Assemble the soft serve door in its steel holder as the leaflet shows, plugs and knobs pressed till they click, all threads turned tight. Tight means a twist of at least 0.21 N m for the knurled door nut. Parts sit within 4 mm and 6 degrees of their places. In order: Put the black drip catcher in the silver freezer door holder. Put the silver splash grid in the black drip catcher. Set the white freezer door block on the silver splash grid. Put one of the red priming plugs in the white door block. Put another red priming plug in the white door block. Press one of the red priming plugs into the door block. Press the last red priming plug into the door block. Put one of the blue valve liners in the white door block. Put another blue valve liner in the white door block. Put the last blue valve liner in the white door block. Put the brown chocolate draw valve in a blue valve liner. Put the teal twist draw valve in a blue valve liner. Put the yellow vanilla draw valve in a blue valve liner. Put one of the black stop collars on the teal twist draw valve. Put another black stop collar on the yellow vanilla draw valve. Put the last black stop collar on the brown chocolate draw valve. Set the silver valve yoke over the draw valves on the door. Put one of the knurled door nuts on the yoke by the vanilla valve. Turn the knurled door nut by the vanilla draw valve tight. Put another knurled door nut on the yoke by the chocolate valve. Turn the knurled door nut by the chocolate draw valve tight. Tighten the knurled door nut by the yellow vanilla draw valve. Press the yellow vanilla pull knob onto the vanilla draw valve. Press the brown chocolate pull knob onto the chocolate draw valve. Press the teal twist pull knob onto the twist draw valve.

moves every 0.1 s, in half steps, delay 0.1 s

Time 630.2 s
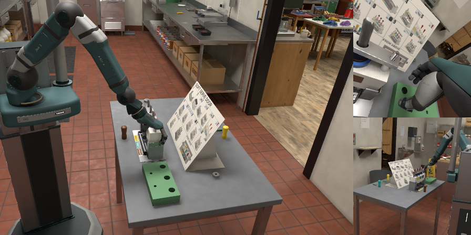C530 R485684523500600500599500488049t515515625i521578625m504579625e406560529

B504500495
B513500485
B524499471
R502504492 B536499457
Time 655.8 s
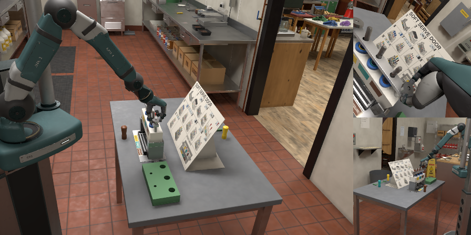C530 R487668541500600500587500549018t516522624i515567625m506544570e411552495

Rt488501500i512499500
Rt484506500i515495500
Rt488508500i512493500
Rt495509500i504492499
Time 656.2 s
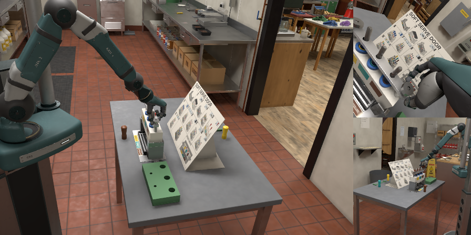C530 R487668541500600500587500549016t502524624i529565625m506544570e411552495

Rt504511500i497489498
Rt508512499i493488497
Rt510507499
Ri494491497
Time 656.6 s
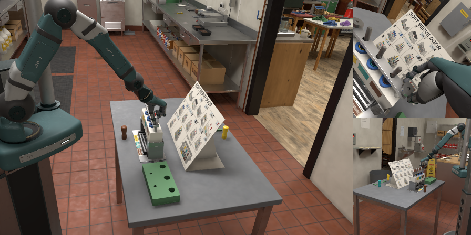C530 R487668541500600500587500549005t501532624i530559625m506544570e411552495

Rt510506499i494491496
Rt510507499i493491496
Rt511507498i493491496
Rt512508497i493491496
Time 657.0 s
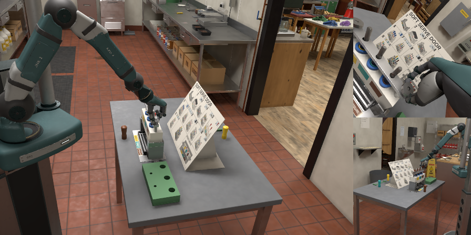C530 R487668541500600500587500549009t505529624i525561625m506544570e411552495

Rt512509497i494490496
Rt511510497i495489496
Rt509511497
Rt504499500i498501500
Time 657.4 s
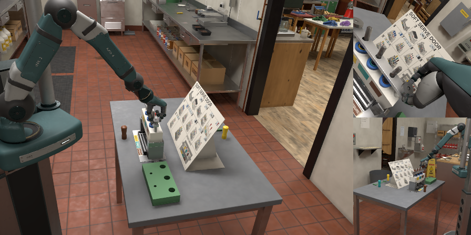C530 R487669541500600500587500549014t514525624i516564625m506544570e411552495

Rt502496500i499504500
Rt502495500i500505500
Rt498497500i503503500
Rt490500500i509500500
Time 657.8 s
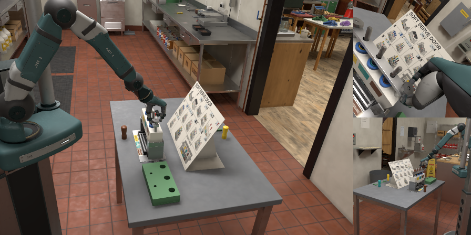C530 R487668541500600500587500549020t516521624i515568625m506544570e411552495

Rt484504500i514496500
Rt485507500i514493500
Rt492508500i507492500
Rt501510499i499490498
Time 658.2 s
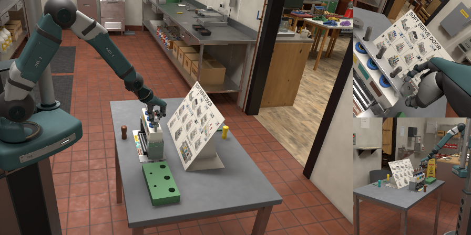C530 R487668541500600500587500549014t500525624i531563625m506544570e411552495

Rt508512499i494488497
Rt508511499i493488497
Rt509506500i494491497
Rt510506499
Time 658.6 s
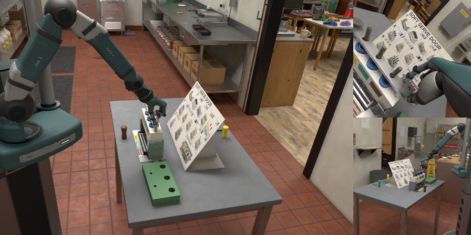C530 R487668541500600500587500549005t502532624i529559625m506544570e411552495

Rt510506499i493492496
Rt511507498i493492496
Rt512507498i493491496
Rt512509497i494490496
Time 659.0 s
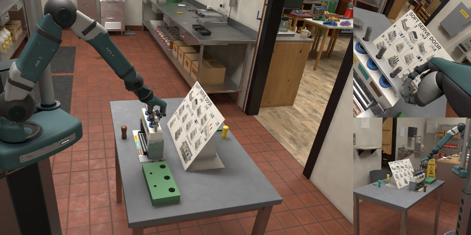C530 R487668541500600500587500549010t506528624i524562625m506544570e411552495

Rt511510497i494489496
Rt510511497
hold
Rt503498500i498502500
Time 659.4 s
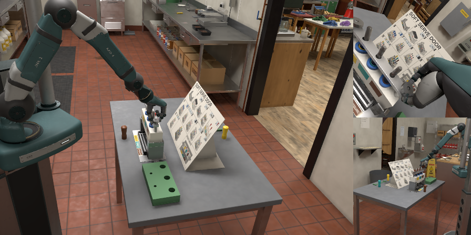C530 R487669541500600500587500549014t514525624i516564625m506544570e411552495

Rt502495500i498505500
Rt500495500i500505500
Rt493498500i506502500
Rt487502500i513498500
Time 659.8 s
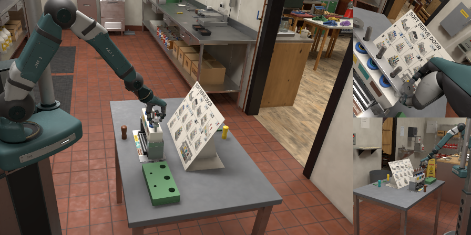C530 R487668541500600500587500549021t516521624i516568625m506544570e411552495

Rt484506500i515494500
R500502500t489508500i511492500
Rt497509500i502491499
Rt505512499i495489497
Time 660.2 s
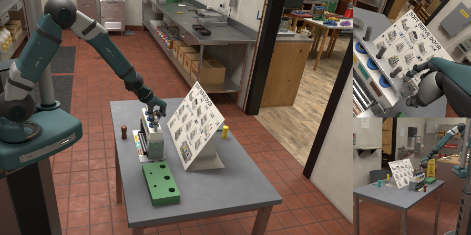C530 R487668541500600500587500549012t499526625i532562625m506544570e411552495

Rt509512498i493488496
Rt509507499i494491497
Rt509506499
Rt510506499i494491497
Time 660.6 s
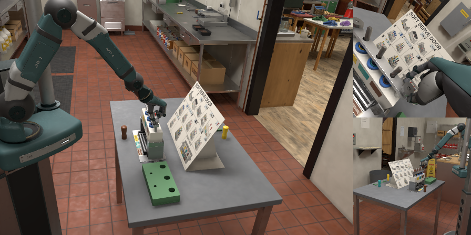C530 R487669541500600500587500549006t502531624i529559625m506544570e411552495

Rt510506498i493491496
Rt511507498i492492496
Rt512508498i493491496
Rt511510497i494490496
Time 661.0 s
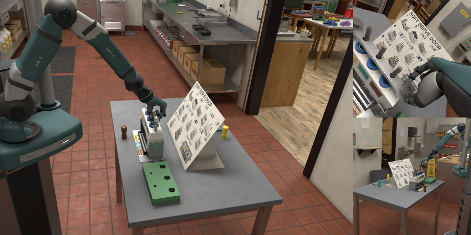C530 R487669541500600500587500549012t508527624i523562625m506544570e411552495

Rt510511497i495489496
Rt508512497i497489497
Rt503499500i498501500
Rt502496500i500504500
